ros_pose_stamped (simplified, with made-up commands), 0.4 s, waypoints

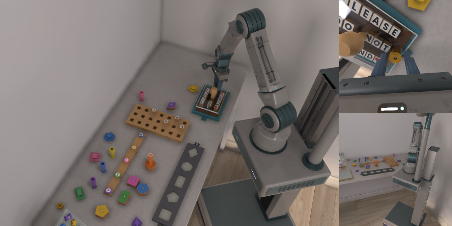R 133 -437 63, 0 0 -100, 2 -100 0, 36. Base. Camera 771 821 1413, -19 -63 -75, -97 24 5
pose: {position: {x: 0.1326, y: -0.4370, z: 0.0631}, orientation: {x: 1.000, y: 0.011, z: -0.002, w: 0.000}}
gripper: {position: 0.0356}
base: {forward: 0.0000, left: 0.0000, turn_left: 0.000}

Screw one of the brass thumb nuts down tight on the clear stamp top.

pose: {position: {x: 0.1324, y: -0.4371, z: 0.0629}, orientation: {x: 0.901, y: 0.433, z: 0.000, w: -0.001}}
base: {forward: 0.0001, left: 0.0000, turn_left: 0.000}
